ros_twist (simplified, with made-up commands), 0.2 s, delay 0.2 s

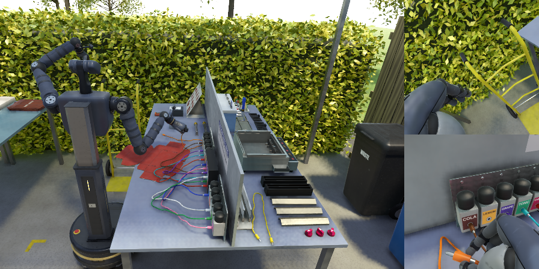R 280 -641 154, 49 -36 -79, -59 -80 0, 1, tips 16 36 124, 16 59 125, 7 45 63, -10 43 56, -22 42 51. L 534 143 587, -1 0 -100, -100 0 1, 96, tips 15 12 123, 21 -106 124, 4 -106 125, -13 -107 122, -28 -104 102. Base. Camera -1620 -630 1081, 89 -7 -45, -6 -100 4

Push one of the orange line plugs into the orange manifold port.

right_twist: {linear: {x: 0.000, y: 0.000, z: 0.000}, angular: {x: 0.00, y: 0.00, z: 0.00}}
right_gripper: {position: 0.000}
right_thumb: {thumb_x: 0.000, thumb_y: 0.000, thumb_z: 0.000}
right_index: {index_x: 0.000, index_y: 0.000, index_z: 0.000}
right_middle: {middle_x: 0.000, middle_y: 0.000, middle_z: 0.000}
right_ring: {ring_x: 0.000, ring_y: 0.000, ring_z: 0.000}
right_little: {little_x: 0.000, little_y: 0.000, little_z: 0.000}
left_twist: {linear: {x: 0.000, y: 0.000, z: 0.000}, angular: {x: 0.00, y: 0.00, z: 0.00}}
left_gripper: {position: 0.096}
left_thumb: {thumb_x: 0.000, thumb_y: 0.000, thumb_z: 0.000}
left_index: {index_x: 0.000, index_y: 0.000, index_z: 0.000}
left_middle: {middle_x: 0.000, middle_y: 0.000, middle_z: 0.000}
left_ring: {ring_x: 0.000, ring_y: 0.000, ring_z: 0.000}
left_little: {little_x: 0.000, little_y: 0.000, little_z: 0.000}
cmd_vel: {linear: {x: -0.206, y: 0.000}, angular: {z: 0.00}}
